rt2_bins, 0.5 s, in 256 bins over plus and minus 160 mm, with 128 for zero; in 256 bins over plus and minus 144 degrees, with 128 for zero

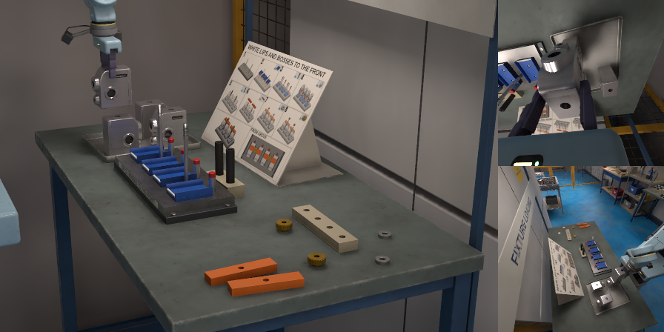R 479 204 227, 0 1 -100, -4 100 1, 51. Base. Camera -64 -1854 707, 40 86 -33, 91 -42 0

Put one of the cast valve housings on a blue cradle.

0 113 39 114 128 128 127 110 128 128 128
